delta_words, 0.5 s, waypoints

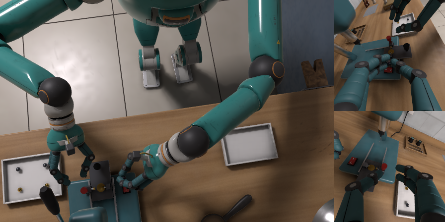R -229 835 -6, 8 58 -81, -88 -34 -32, 27, tips 0 -23 145, 12 22 147, -12 22 146. L -99 842 -10, -74 58 -34, -16 34 93, 3, tips 0 11 146, 12 -6 146, -12 -11 147. Camera 960, 2 98 20, 100 -2 0

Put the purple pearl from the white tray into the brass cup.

R right 0 tipaway 0 close 1t500501500i500499499m500500500 L left 61 down 14 near 23 tipnear 1 ccw 1 close 3t500496498i500500500m500506498
